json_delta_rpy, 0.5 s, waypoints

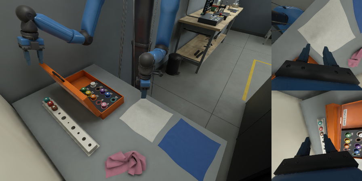R 572 -358 310, 27 -8 -96, -92 28 -28, 45. L 397 210 152, 0 0 -100, 90 43 0, 45. Base. Camera 937 364 701, -68 -25 -69, -38 92 4

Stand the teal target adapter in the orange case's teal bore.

{"right": {"position": {"x": 48.5, "y": -12.3, "z": -60.0}, "rotation": {"roll": 3.4, "pitch": 12.4, "yaw": 0.3}, "grip": 0.47}, "left": {"position": {"x": -0.9, "y": 0.4, "z": 0.5}}, "base": {"forward": -0.1, "left": 0.1, "turn_left": 0.0}}
